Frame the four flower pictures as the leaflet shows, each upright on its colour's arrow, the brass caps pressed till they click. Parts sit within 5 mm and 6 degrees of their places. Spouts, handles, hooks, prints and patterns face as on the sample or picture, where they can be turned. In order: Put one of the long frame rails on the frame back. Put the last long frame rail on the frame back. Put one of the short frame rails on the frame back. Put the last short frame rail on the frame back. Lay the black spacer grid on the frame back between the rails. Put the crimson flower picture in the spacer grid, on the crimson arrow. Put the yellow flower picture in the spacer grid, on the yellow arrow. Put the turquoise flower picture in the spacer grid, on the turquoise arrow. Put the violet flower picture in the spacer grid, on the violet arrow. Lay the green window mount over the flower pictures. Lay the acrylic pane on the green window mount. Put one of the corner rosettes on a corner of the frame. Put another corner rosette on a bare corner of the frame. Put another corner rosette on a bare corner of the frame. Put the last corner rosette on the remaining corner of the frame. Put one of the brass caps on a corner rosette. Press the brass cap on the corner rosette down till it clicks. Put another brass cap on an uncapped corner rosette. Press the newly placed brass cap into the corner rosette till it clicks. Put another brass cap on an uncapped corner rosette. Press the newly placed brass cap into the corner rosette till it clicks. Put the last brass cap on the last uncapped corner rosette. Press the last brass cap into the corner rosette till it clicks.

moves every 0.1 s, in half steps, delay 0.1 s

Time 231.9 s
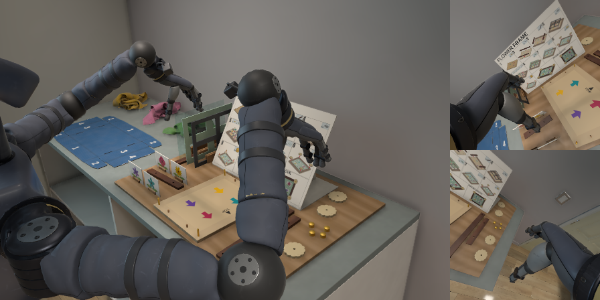C526 R532597438500600500580500561096t515488623i521606624m504606625r487607622l472604602e506592355 L465604545500600500420500440096t515512623i521394624m504394625r487393622l472396602e378596548

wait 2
R497500504502500500500
R495502507504498503500
R492504513507496505500
R487504518511496508500e499500496
R484504524515496508500e497496491
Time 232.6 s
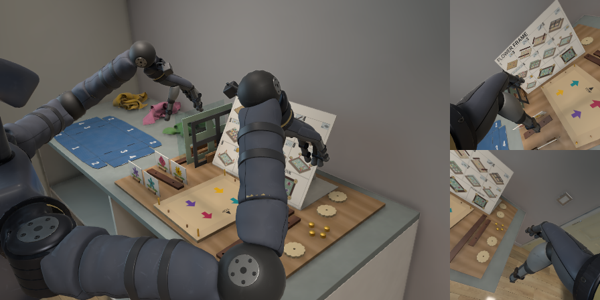C526 R531597440498600504578500562096t515488623i521606624m504606625r487607622l472604602e506593355 L465604545500600500420500440096t515512623i521394624m504394625r487393622l472396602e378597548

R480504527517494511500e497498491
R475504531520494515500e497500491
R470502536524494518500e496498487
R466500539525494520500e496498487
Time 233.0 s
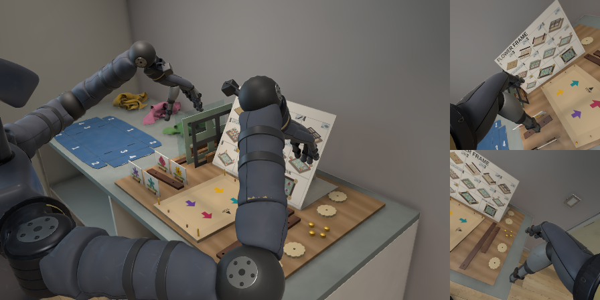C526 R526598447488598517576498565096t515488623i521606624m504606625r487607622l472604602e505593353 L465604545500600500420500440096t515512623i521394624m504394625r487393622l472396602e378596548

R462498539529494525500e496504487
R457494540532496529500e496506487
R455490540533496533500e495502483
R455482540537498538500e495504483
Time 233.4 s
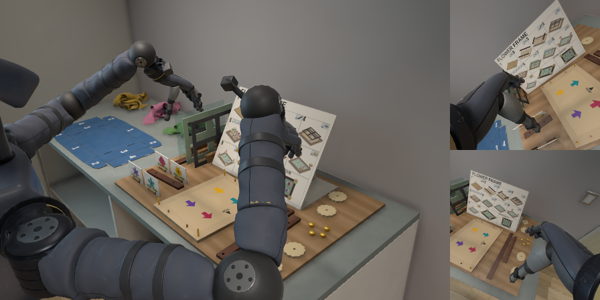C526 R517597456469588536574498567096t515488623i521606624m504606625r487607622l472604602e504593350 L465604545500600500420500440096t515512623i521394624m504394625r487393622l472396602e378596548

R456476538538500542500e494502485
R458470534539502549500e493504481
R463460531540504553500e493506481
R472452526542508557500e493502483
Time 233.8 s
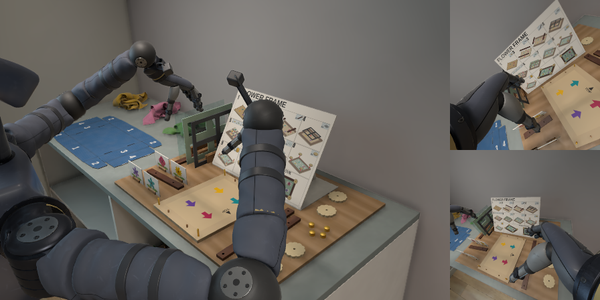C526 R507590465445560557574503567096t515488623i521606624m504606625r487607622l472604602e503594347 L465604545500600500420500440096t515512623i521394624m504394625r487393622l472396602e378597548

R485450520541512561500e491504478
R499454518542512557500e493504483
R511468522540514545500e497506493
R519488531536514526500e503508507
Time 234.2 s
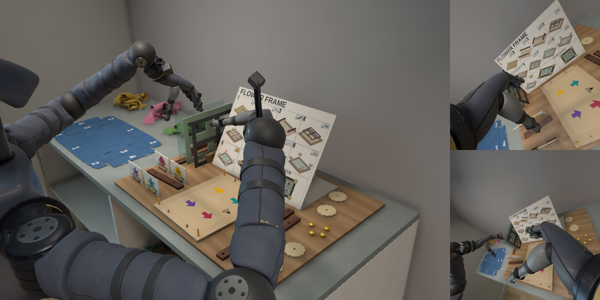C526 R504579470434514574575514564096t515488623i521606624m504606625r487607622l472604602e502594344 L465604545500600500420500440096t515512623i521394624m504394625r487393622l472396602e378597548

R525508534534516513500e506512513
R529518533533520507500e506506515
R530520527531524507500
R532502515534526517500
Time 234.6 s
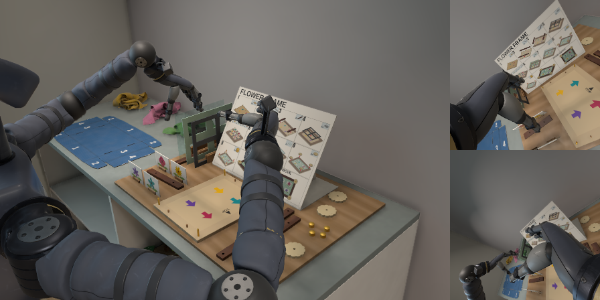C526 R511579478446486583583506555096t515488623i521606624m504606625r487607622l472604602e503596347 L465604545500600500420500440096t515512623i521394624m504394625r487393622l472396602e378596548

R533468497544524543500e504508513
R542430476555518573500e503500509 Le498496500
R551416457564514597500e503500509
R562422441568508610500e500496502
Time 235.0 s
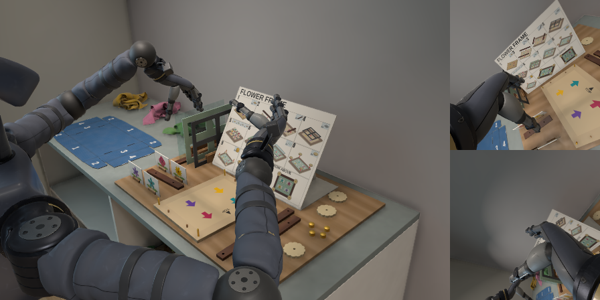C526 R521566473478436574583528549096t515488623i521606624m504606625r487607622l472604602e504598349 L465605545500600500420500440096t515512623i521394624m504394625r487393622l472396602e377596548

R565434435567498614500e498484498 Le500502500
R558444438566488609500e497480495
R545456444565482605500e495476493
R534470451563480601500e494478487
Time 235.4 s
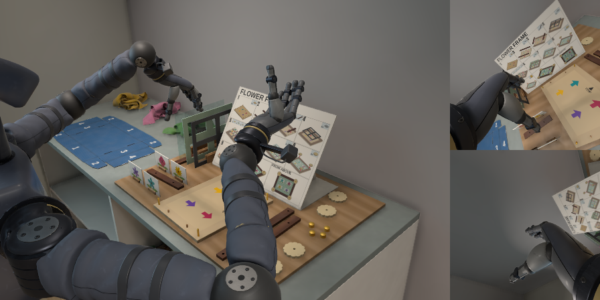C526 R535553459539415536543551574096t515488623i521606624m504606625r487607622l472604602e503594348 L465605545500600500420500440096t515512623i521394624m504394625r487393622l472396602e377596548

R523484455562482599500e494478489
R512494459560482596500e492480485
R501504466559484592500e492480487
R494514473555488589500e494482489
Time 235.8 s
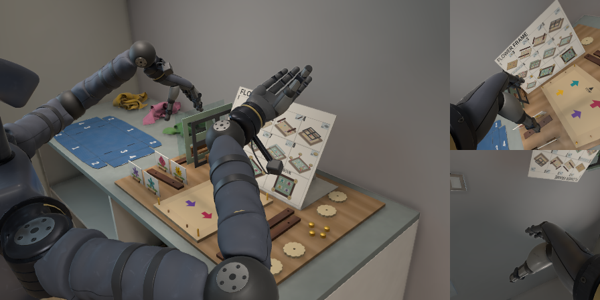C526 R540552450582444515505533594096t515488623i521606624m504606625r487607622l472604602e502589345 L465604545500600500420500440096t515512623i521394624m504394625r487393622l472396602e377596548

R497528477551494589500e495484493
R513548482548504592500e498486500
R527566482544514594500e500488502
R529578484539520591500e501488508
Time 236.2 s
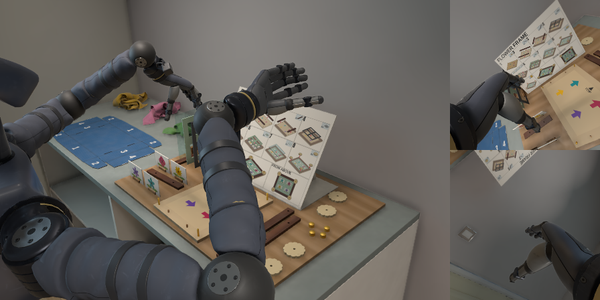C526 R542562445600503505495494600096t515488623i521606624m504606625r487607622l472604602e501586344 L465604545500600500420500440096t515512623i521394624m504394625r487393622l472396602e377596548

R521576485535526586500e504492513
R510570485532528582500e504494513
R500562488529530577500e504492513
R492552489526530571500e504494513
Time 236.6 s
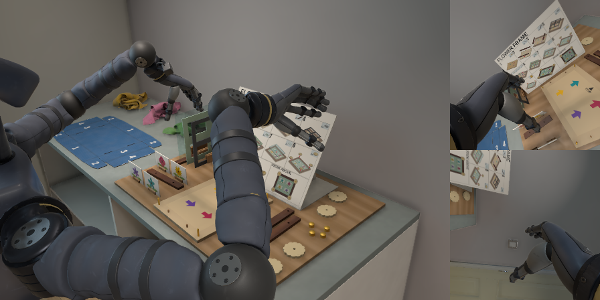C526 R545581441579562496525474593096t515488623i521606624m504606625r487607622l472604602e502585346 L465605545500600500420500440096t515512623i521394624m504394625r487393622l472396602e377596548

R485544490525530563500e502494510
R481538489519530558500e502494510
R479530491516530551500e503496509
R479524493513526547500e502494510
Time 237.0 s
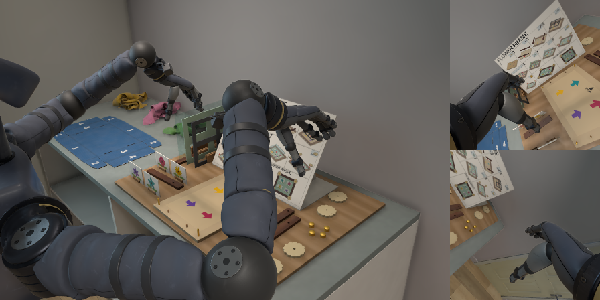C526 R541591439542591495556479580096t515488623i521606624m504606625r487607622l472604602e502584348 L465604545500600500420500440096t515512623i521394624m504394625r487393622l472396602e377596548

R481520495512524540500e501494506
R483516495509522536500e501494506
R484512496506518529500e501498504
R486508496505514523500e501496506
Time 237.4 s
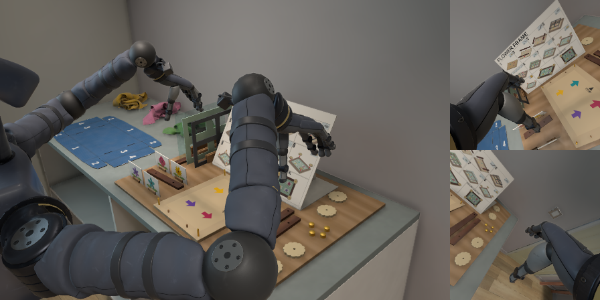C526 R535596438511599498575493566096t515488623i521606624m504606625r487607622l472604602e503583349 L465604545500600500420500440096t515512623i521394624m504394625r487393622l472396602e377596548

R488506498503512519500
R490504498502508514500
R494502499501506508500
hold
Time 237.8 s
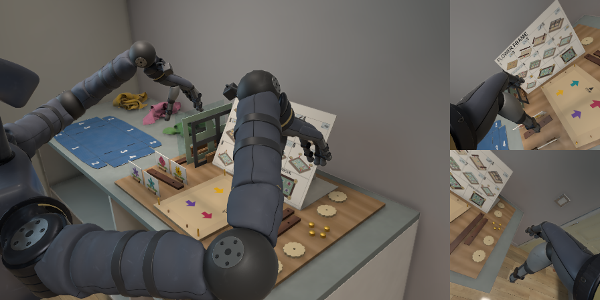C526 R532597438500600500579500561096t515488623i521606624m504606625r487607622l472604602e503583350 L465604545500600500420500440096t515512623i521394624m504394625r487393622l472396602e377596548

hold
hold
B500500503
B500500511
B500500522
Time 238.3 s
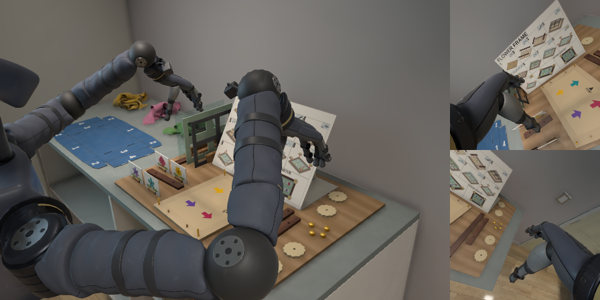C526 R532597438500600500579500561096t515488623i521606624m504606625r487607622l472604602e504583352 L464604545500600500420500439096t515512623i521394624m504394625r487393622l472396602e376596548

L498500502 B500500533
R497498504 L495500503 B500500542
R497498504 B500500551
B500500559
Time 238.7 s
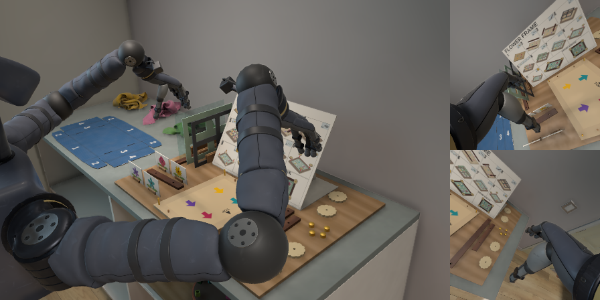C526 R528597457500600500571500570096t515488623i521606624m504606625r487607622l472604602e510583367 L447604555500600500429500430096t515512623i521394624m504394625r487393622l472396602e360596547

L498500500 B500500566
R498500502 L498500502 B500500571
B500500576
B500500579
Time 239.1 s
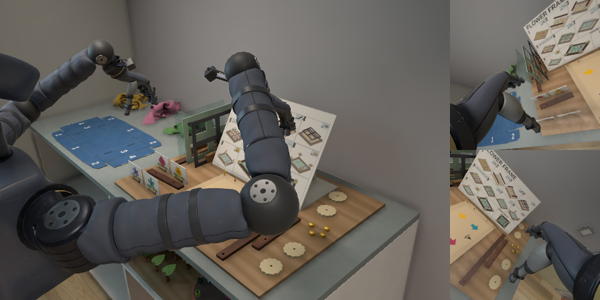C526 R515597487500600500555500583096t515488623i521606624m504606625r487607622l472604602e516582395 L416604566500600500445500417096t515512623i521394624m504394625r487393622l472396602e332596540

B500500581
L498500498 B500500582
B500500582
B500500580
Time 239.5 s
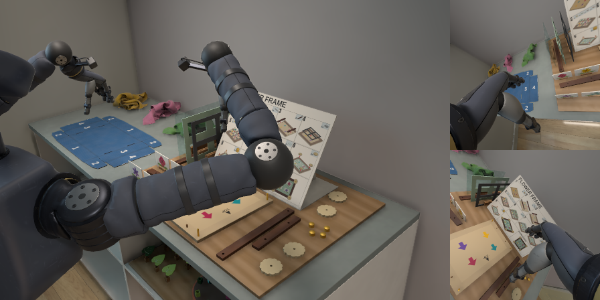C526 R496597515501600500536500593096t515488623i521606624m504606625r487607622l472604602e516582429 L382605571500600500463500407096t515512623i521394624m504394625r487393622l472396602e303596525

B500500576
B500500571
B500500566
B500500559
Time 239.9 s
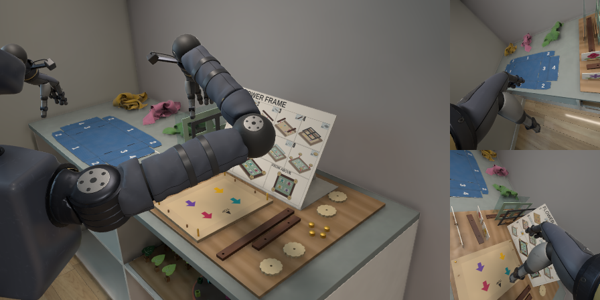C526 R471597538501600500515500599096t515488623i521606624m504606625r487607622l472604602e510582458 L347605567500600500485500401096t515512623i521394624m504394625r487393622l472396602e280596506

L502498500 B500500551
R502500498 B500500541
B500500532
R504500499 B500500522
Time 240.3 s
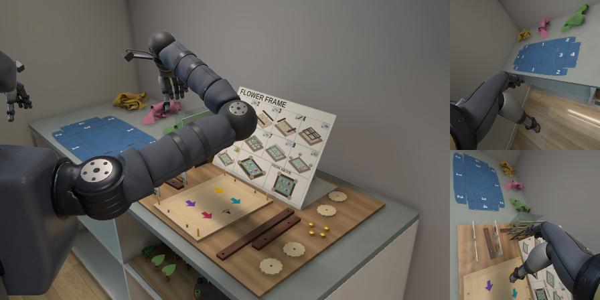C526 R452597550501600500501500600096t515488623i521606624m504606625r487607622l472604602e503583474 L325604561500600500499500400096t515512623i521394624m504394625r487393622l472396602e269596493

L504500501 B500500512
R504500499 L504500501 B504500504
B514500500
B529500499
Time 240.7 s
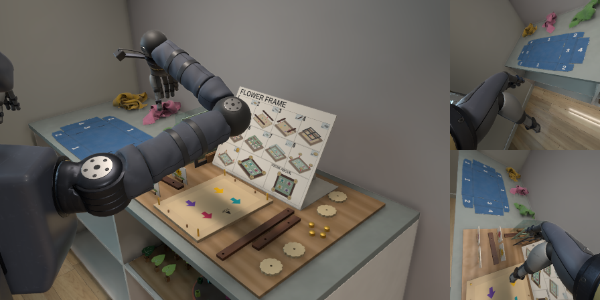C526 R448596552501600500497500600096t515488623i521606624m504606625r487607622l472604602e502583479 L321604560500600500502500400096t515512623i521394624m504394625r487393622l472396602e268596493

B544500499
B554500499
B559500500
B558500500
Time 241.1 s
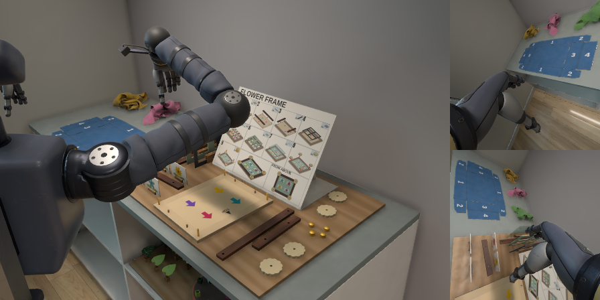C526 R448597572501600500498500600096t515488623i521606624m504606625r487607622l472604602e501583500 L321605580500600500502500400096t515512623i521394624m504394625r487393622l472396602e267596514

B553500500
B544500500
B531500500
B516500500
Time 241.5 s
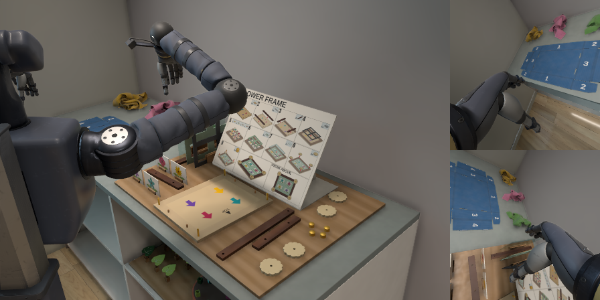C526 R447597595501600500497500600096t515488623i521606624m504606625r487607622l472604602e501583519 L320605603500600499502499400096t515512623i521394624m504394625r487393622l472396602e267596533

B504500493
B499500477
L503496494 B499500459
R506502501 L508500501 B500500447
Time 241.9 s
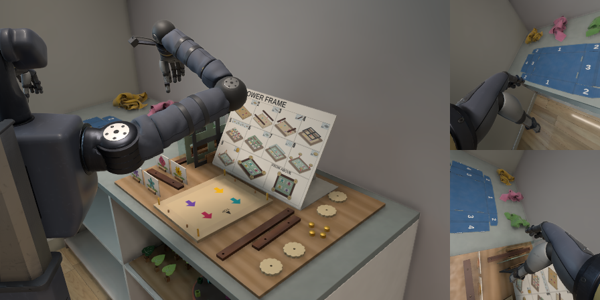C526 R452596592501600500502500600096t515488623i521606624m504606625r487607622l472604602e504583513 L326604605500600500498500400096t515512623i521394624m504394625r487393622l472396602e272596541

R508504503500500502500 B500500445
B500500452
B500500469
R492496499 B500500488
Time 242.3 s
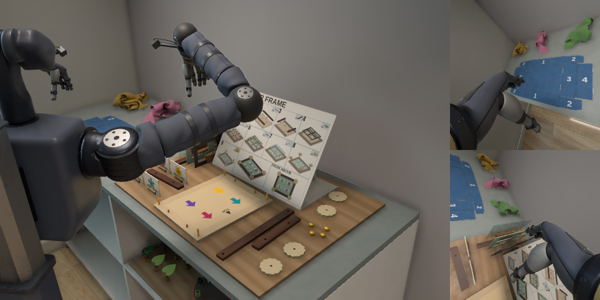C526 R473597579500600500517500599096t515488623i521606624m504606625r487607622l472604602e511583494 L350604612500600500483500401096t515512623i521394624m504394625r487393622l472396602e285596555

L491502503
hold
hold
R502500498
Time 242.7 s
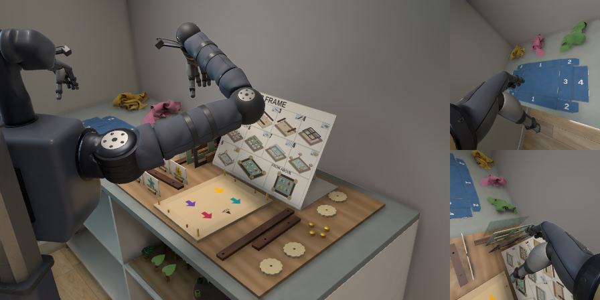C526 R473597579500600500517500598096t515488623i521606624m504606625r487607622l472604602e511583494 L350605612500600500482500402096t515512623i521394624m504394625r487393622l472396602e284596555

hold
hold
hold
hold
